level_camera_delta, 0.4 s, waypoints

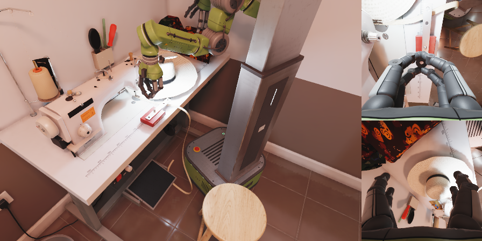R 86 447 1242, -33 94 9, 42 23 -88, 126, tips 18 -74 147, 18 74 147, -18 74 147, -18 -74 147. L -107 569 767, -4 100 -1, 86 3 -52, 0, tips 19 3 146, 18 -3 146, -18 -4 145, -18 2 145. Base. Camera 1455, 2 68 73, 100 -3 0

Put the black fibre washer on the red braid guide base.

R500500501500501500500r500500500 L510560499502500496500t500492496i500513494m500511495r500490495 B500500500
